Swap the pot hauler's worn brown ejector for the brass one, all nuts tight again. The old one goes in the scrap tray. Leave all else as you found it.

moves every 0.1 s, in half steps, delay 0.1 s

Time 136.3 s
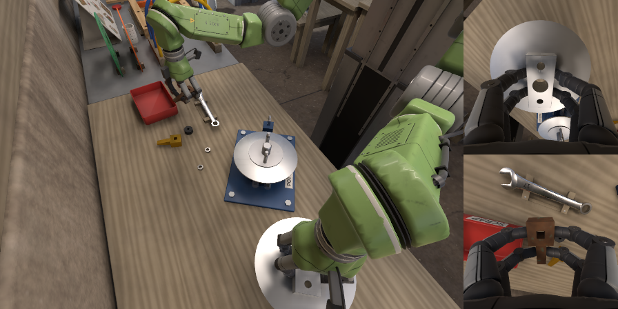C553 R453631412503600502568499427030t519477630i518523630m482514630r482487630e524576428 L532610274500600501401500516035t519525646i518474646m482474646r482525646e584565328

R398526552501528503500e406452504
R405530546501524503500
R428538536501518503500
R455546522501512503500
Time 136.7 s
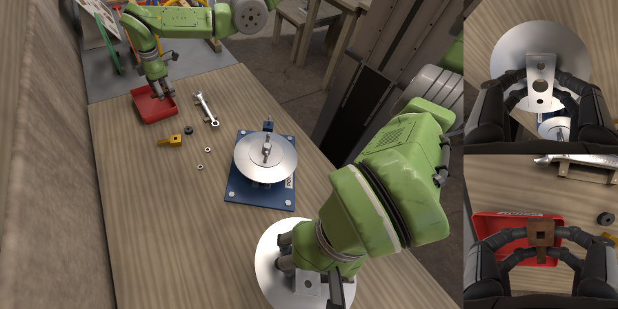C553 R432639423504600502554500416030t519477630i518523630m482514630r482487630e504566429 L532610274500600500401500516035t519525646i518474646m482474646r482525646e585565328

R479548510501506503500 Li501553464m501552465r501449467
R495544502 Li501553464m501552465r501449467
R504534497 Li501553464m501552465r501449467
R504524497t500510495i500484493m500485492r500514492e490496497 Li501553464m501552465r501449467
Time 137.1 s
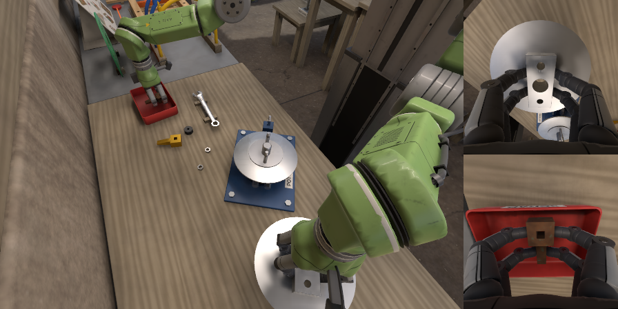C553 R427649425504600503550500414030t519477630i518523630m482514630r482487630e498561430 L532610274500600500401500516035t519525646i518474646m482474646r482525646e585565328

R503514499t500504498i500494498m500494498r500505498 Li501553464m501552465r501449467
R503506499t500499500i500500501m500501500r500500501 Li501553464m501552465r501449467
Rt500499500i500501500r500499500 Li501553464m501552465r501449467
R504500500t500498500i500501500m500502500r500498500 Li501553464m501552465r501449467
